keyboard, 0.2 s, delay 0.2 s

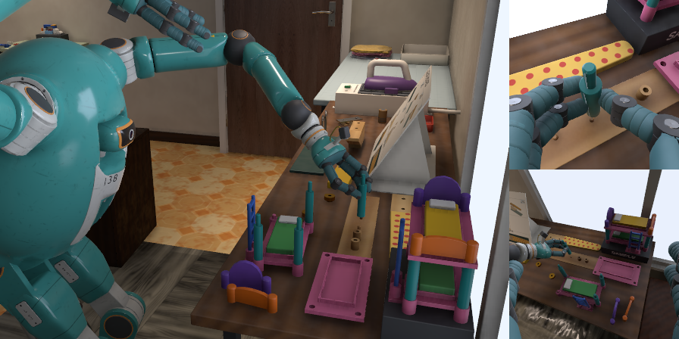R -94 115 898, 85 50 13, 11 8 -99, 126, tips 0 -75 146, 12 74 147, -12 74 147. L 230 501 1110, 57 60 -56, -70 0 -72, 8, tips 0 11 144, 12 -15 146, -12 -12 146. Base. Camera 599, 0 37 93, 100 1 0

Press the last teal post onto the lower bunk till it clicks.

L> a4 r6 w7 i1 e1 x8
